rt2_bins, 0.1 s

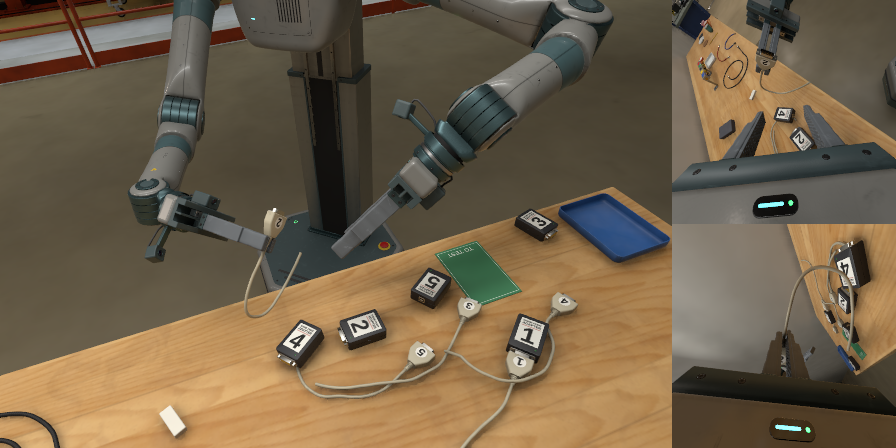R 683 291 191, 8 100 2, -63 7 -77, 8. L 623 411 186, 45 -59 -67, -88 -18 -43, 72. Camera 1059 636 645, -66 -37 -65, -43 90 -7

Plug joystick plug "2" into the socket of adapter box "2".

0 128 128 127 119 128 124 254 128 131 120 128 138 138 111
